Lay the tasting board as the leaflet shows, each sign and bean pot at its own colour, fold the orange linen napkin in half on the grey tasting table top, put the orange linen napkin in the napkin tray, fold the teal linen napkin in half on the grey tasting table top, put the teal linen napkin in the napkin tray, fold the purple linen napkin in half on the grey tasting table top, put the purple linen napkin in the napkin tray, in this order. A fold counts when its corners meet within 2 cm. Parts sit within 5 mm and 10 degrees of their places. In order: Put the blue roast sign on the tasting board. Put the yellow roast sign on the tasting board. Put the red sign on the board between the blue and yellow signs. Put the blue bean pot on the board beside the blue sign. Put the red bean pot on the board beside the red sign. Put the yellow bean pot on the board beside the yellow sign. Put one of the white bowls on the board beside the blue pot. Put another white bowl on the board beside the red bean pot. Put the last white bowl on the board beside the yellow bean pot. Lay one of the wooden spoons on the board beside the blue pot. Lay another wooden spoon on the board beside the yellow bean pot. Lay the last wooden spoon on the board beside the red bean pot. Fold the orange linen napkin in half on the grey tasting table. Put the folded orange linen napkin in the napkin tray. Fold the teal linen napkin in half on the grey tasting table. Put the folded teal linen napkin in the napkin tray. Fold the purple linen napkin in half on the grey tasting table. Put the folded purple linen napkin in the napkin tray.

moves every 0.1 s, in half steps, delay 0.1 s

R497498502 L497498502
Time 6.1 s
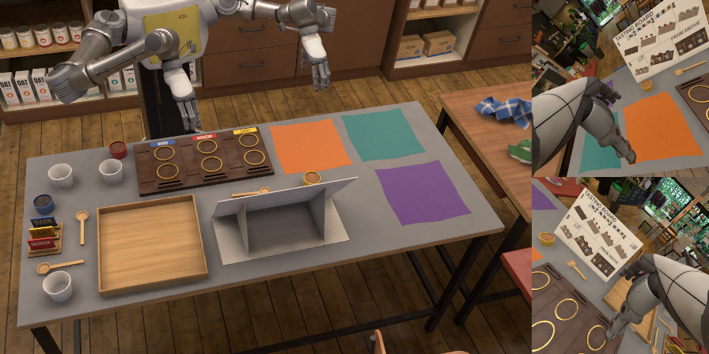C547 R448776576500600500544500410104t509490633i525612635m507613635r489613631e355755586 L549782633500600500456500590104t509510633i525388635m507387635r489387631e567779725

B503496496
L498498501 B510486485
B520474472
B527463461
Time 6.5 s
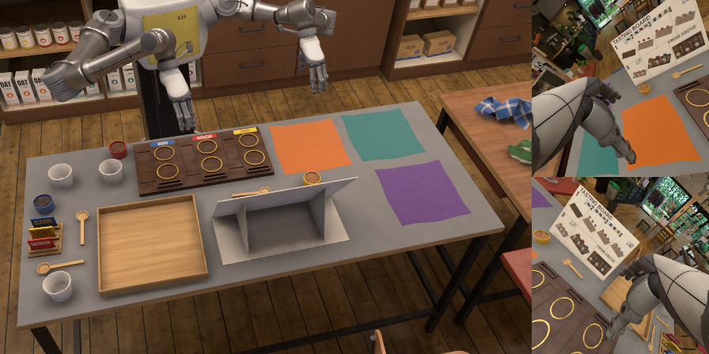C547 R442775572499600499541500409104t509490633i525612635m507613635r489613631e351755585 L545782626499600499459500591104t509510633i525388635m507387635r489387631e566779719

B532457454
B532456454
B528461458
B521470468
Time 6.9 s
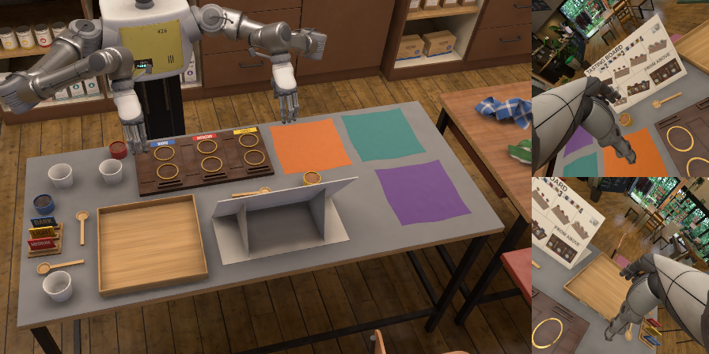C547 R409777547500600501529501404104t509490633i525612635m507613635r489613631e323755575 L518782587500600501471499596104t509510633i525388635m507387635r489387631e553779681

B513483481
hold
hold
hold
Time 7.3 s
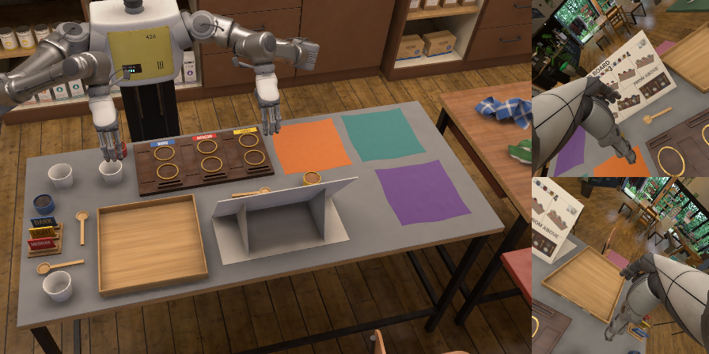C547 R397776542501600500524500403104t509490633i525612635m507613635r489613631e310755571 L508782576500600501476500597104t509510633i525388635m507387635r489387631e546779664

hold
hold
hold
hold
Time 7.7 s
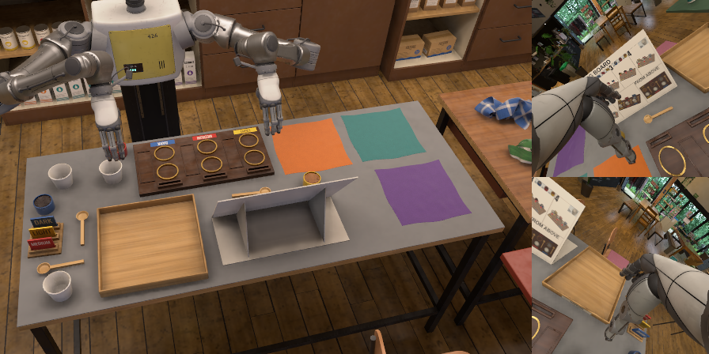C547 R398776542500600500524500403104t509490633i525612635m507613635r489613631e310755571 L509782577500600500476500597104t509510633i525388635m507387635r489387631e546779664

hold
R500498503
hold
hold
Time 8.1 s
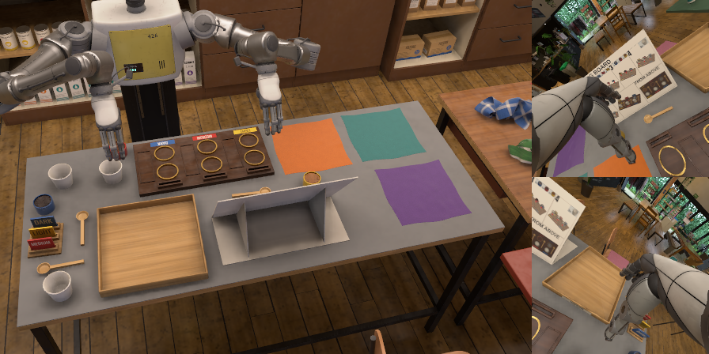C547 R398776542500600500524500403104t509490633i525612635m507613635r489613631e310755571 L509782577500600500476500597104t509510633i525388635m507387635r489387631e546779664

R497498502r500498500
Rr499479500
Ri501500500r499445485
Rr500439458
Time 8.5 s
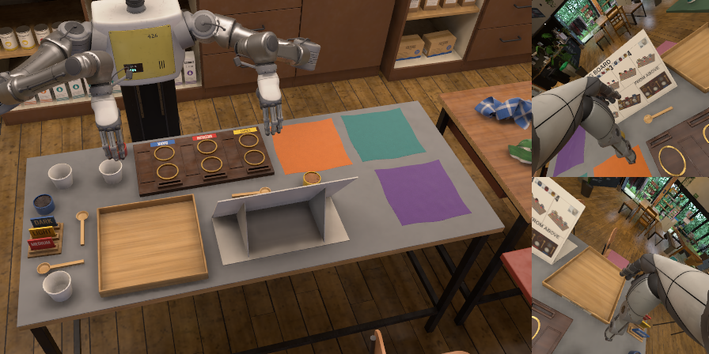C547 R398776542500600500524500403104t509490633i525612635m507613635r488605632e310755571 L509782577500600500476500597104t509510633i525388635m507387635r489387631e546779664

Rr501460444
Rr502487460
Rr501499483
hold
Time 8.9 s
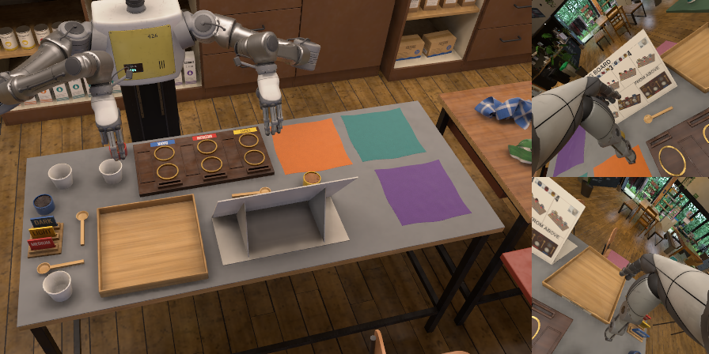C547 R398776542500600500524500403104t509490633i526612635m507613635r489543574e310755571 L509782577500600500476500597104t509510633i525388635m507387635r489387631e546779664

Rt501504501i500498501m500498500
R493502500t501507501i500494501m500495500r500500499 L501498502500502500500
R488504497t501509500i500491500m500492500 L503500500500506500500
R480506493t502509500i500493499m500490500 L507502500500512500500
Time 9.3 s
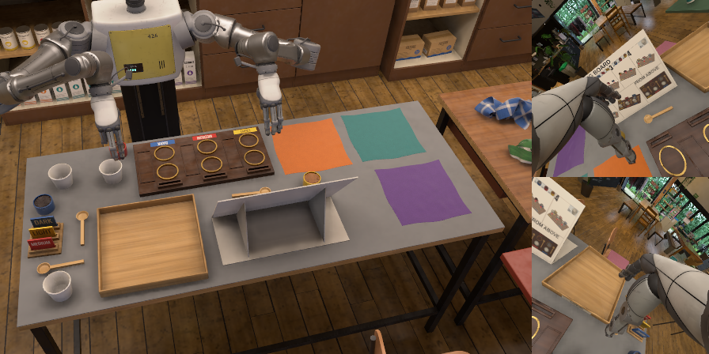C547 R398776542500600500524500403099t509494634i526608636m506610635r489544572e309755571 L509782577500600500476500597104t509510633i525388635m507387635r489387631e546779664

R471510491t502510500i500496498m500490500 L513504498499516498500
R462516489500502500500t502510500i500495499m500490500 L518508497500522500500
R455518486t502510500i500492500m500490500 L522510496500526500500
R447522479500502500500t502510500i500490500m500489500 L528510494498530501500
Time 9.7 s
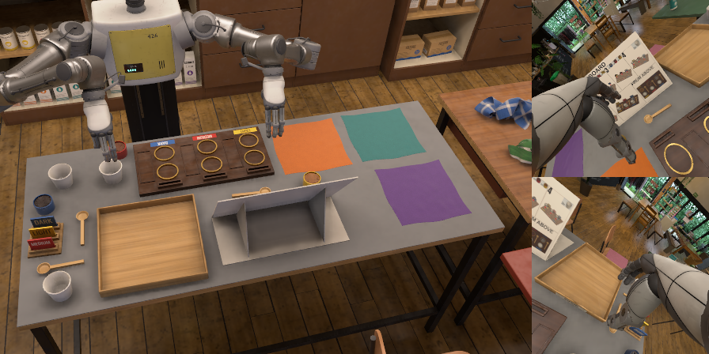C547 R391779539500600500524500403072t512509634i526598635m506596635r489543571e304757573 L513784576500600501491499600104t509510633i525388635m507387635r489387631e546780667

R441526477t502510500i500490500m500489500 L531512495498534501500
R434530474500502500500t502510500i500490500m500489500 L531514495500536500500
R429532475t501509500i500490500m500490500 L530514493499536498500
R428532474499504498500t501509500i500489500m500490500 L530514493499534498500
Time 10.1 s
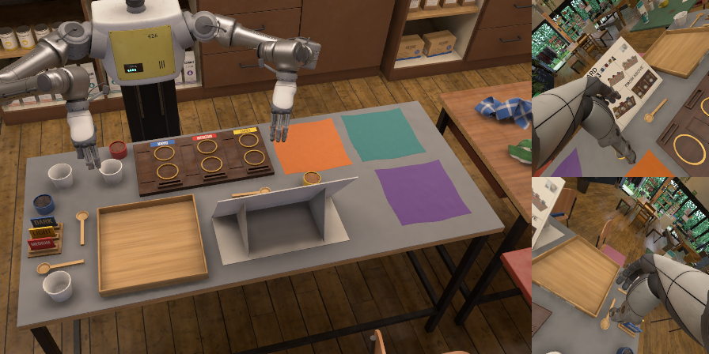C547 R381784535500600500523500403048t514520634i526586635m506583635r489543571e294760578 L519786575500600500513500599104t509510633i525388635m506387635r489387631e547782670

R428532474t501509500i500489500 L531514495500534500500
R430532472500502500500t500502500i500493500m500495500 L532512493500536500500
R431532474500502500500t500502500i500496500m500496500 L531512492500536500500
R432532476t500502500m500498500 L531514492500534500500
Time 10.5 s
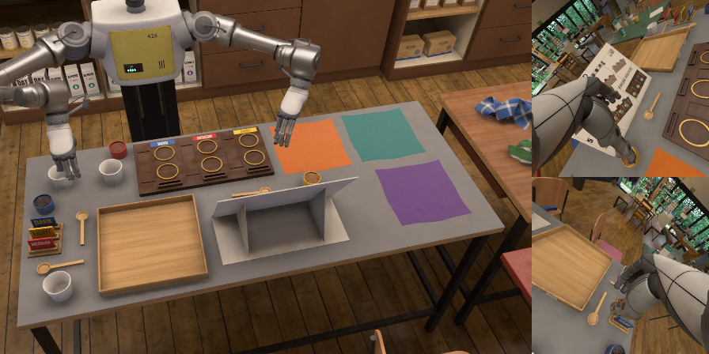C547 R364792528500600500521500402027t515529634i526572635m506572635r489543571e282763585 L527790573500600500541500591104t509510633i525388635m506387635r489387631e547784670

R435532476500502500500t501513497i499494499m500494498r500500498 L531514495500534500500
R438532476t500501500i500498500m500499500r500500501 L531512495499536498500
R442532478498502501500t500503499i500498499m500498499r500500501e475520523 L532512493499536498500
R445534479498504501500t499496502i501501501m500502501r500500501 L532516493500536500500
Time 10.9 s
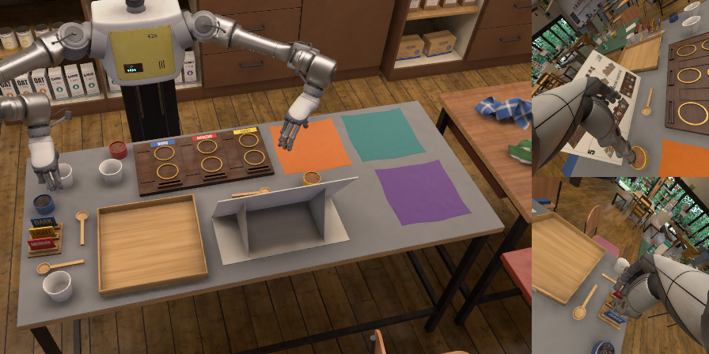C547 R351800522500600501520500402017t516535633i525568635m506568635r489543571e274766592 L533793571500600500564500577104t509510633i525388635m506387635r489387631e545785665

R450536480 L531516492502534499500
R455536483 L531518492500534497500
R459536485t500499500 L532520493499536498500
R466538488 L532522493500536500500e483480458
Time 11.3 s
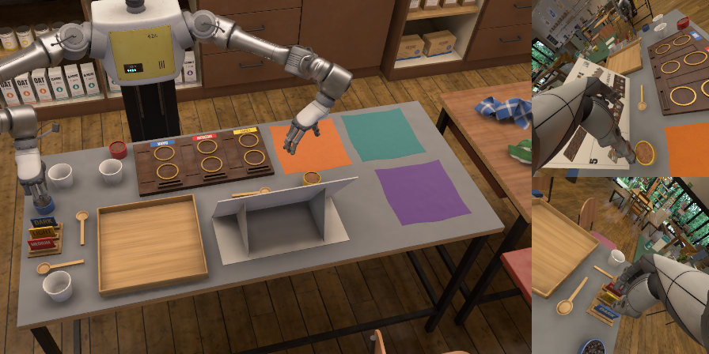C547 R341808517500600500519500402021t515532635i526569636m506569635r489543572e269769597 L541797569500600500582500558104t509510633i525388635m506387635r489387631e543784658

R474540489 L530526493502534499500e485470459
R482542493 L529528496500530497500e487470462
R486540495 L526532495499526498500e486476461
R488534497 L522536496499522498500e483490463
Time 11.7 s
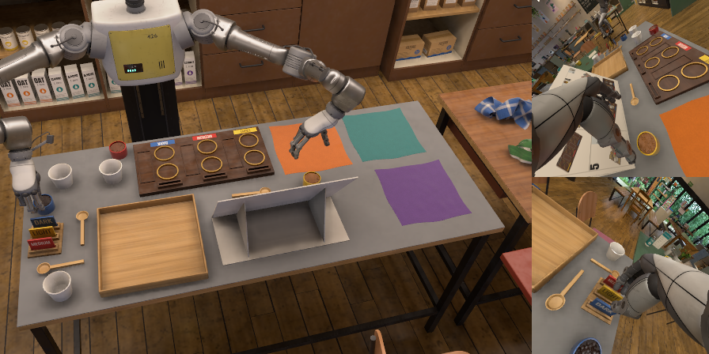C547 R336817515500600500518500402021t515532634i526569636m506569635r489543572e267772599 L547804567500600500593500536104t509510633i525388635m506387635r489387631e541779650

R489530496 L516536498499518498500e483498468
R493522498 L512530499502512499500e484496475
R496514501 L508518501502508499500e487494480
R497506502 L502508503e492498486
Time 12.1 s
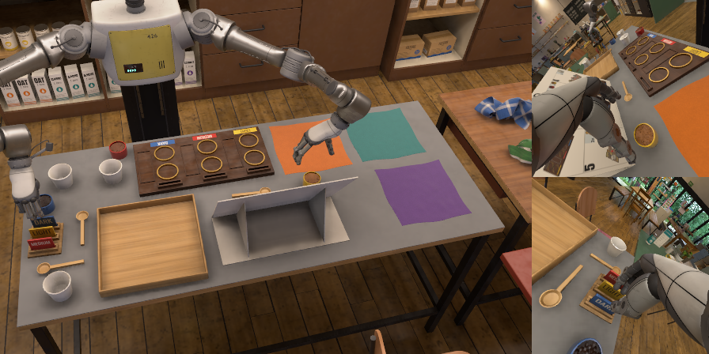C547 R334822513500600500519500402021t515532634i526569636m506569635r489543572e267775600 L551811566499600500597500525104t509510633i525388635m506387635r489387631e538777645

L500502503499502498500e496498491
hold
hold
hold
hold
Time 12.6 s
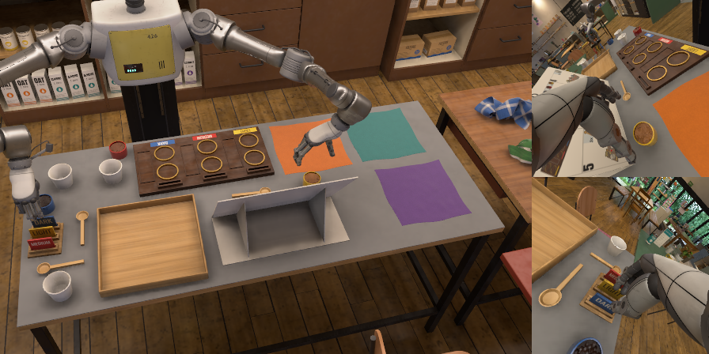C547 R334823514500600500518500402021t515532634i526569636m506569635r489543572e267775600 L551812566500600500597500524104t509510633i525388635m506387635r489387631e538777644

L498496504
R498496504
hold
L498498504
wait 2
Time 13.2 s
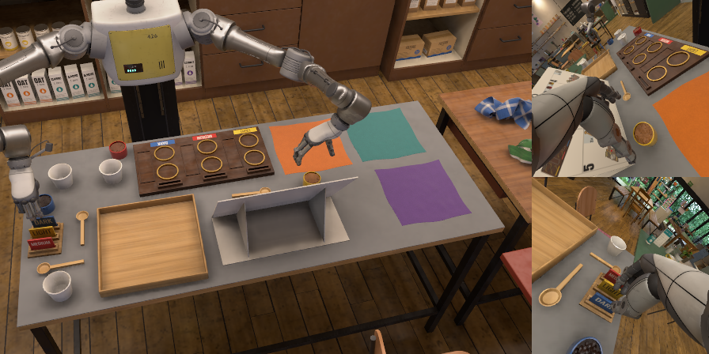C547 R334823514500600500518500402021t515532634i526569636m506569635r489543572e266775600 L551812567500600500597500524104t509510633i525388635m506387635r489387631e538777644

R500506503499502498500t500502500i499498500m500499500
R500514503496502498500t501507499i499496499m500497499r500500498
R500520503493500498500t500502500i500498500m500499500r500500499
R502524503492500499500m500499500r500500501
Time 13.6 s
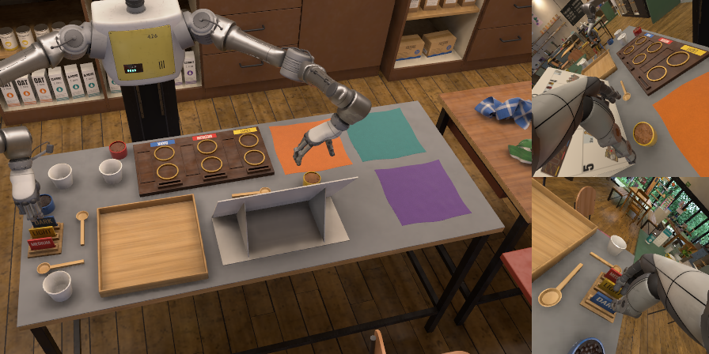C547 R334825514501600498518498402015t516536634i525566635m506568635r489543570e266775601 L551812567500600500597500524104t509510633i525388635m506387635r489387631e538777644

R501526504i500501500r500500501
R500524503
R501522502
R500524503
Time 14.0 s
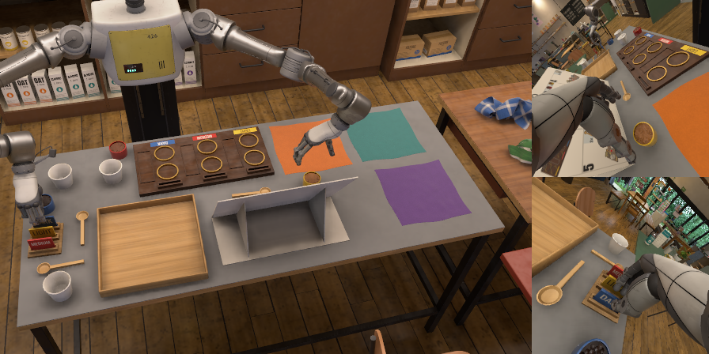C547 R334830514501600495518495402017t516534635i525567635m506567635r489543571e265778602 L551811567500600500597500524104t509510633i525388635m506387635r489387631e538777644

R498520501
R498514501
R500506503
hold
